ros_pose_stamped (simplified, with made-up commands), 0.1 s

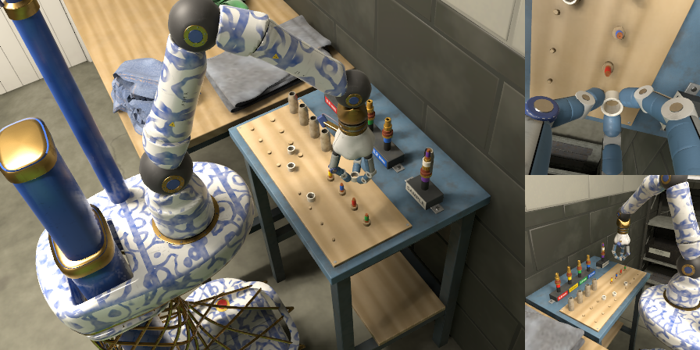R 439 -131 116, 0 0 -100, 98 -22 0, 16, tips 0 -17 146, 14 8 146, -14 8 146. Base. Camera 1 -877 1101, 19 65 -74, 89 -43 -14
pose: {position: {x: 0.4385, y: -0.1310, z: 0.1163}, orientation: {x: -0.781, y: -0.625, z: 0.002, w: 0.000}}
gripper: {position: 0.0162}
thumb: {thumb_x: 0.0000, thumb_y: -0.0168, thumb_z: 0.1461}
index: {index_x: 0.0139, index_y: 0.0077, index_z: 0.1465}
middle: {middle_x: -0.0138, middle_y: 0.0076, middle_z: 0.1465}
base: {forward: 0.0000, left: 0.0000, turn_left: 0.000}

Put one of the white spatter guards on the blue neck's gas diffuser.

pose: {position: {x: 0.4832, y: -0.1023, z: 0.1349}, orientation: {x: -0.680, y: -0.734, z: 0.002, w: -0.001}}
gripper: {position: 0.0014}
thumb: {thumb_x: 0.0000, thumb_y: -0.0120, thumb_z: 0.1440}
index: {index_x: 0.0065, index_y: 0.0043, index_z: 0.1427}
middle: {middle_x: -0.0064, middle_y: 0.0042, middle_z: 0.1427}
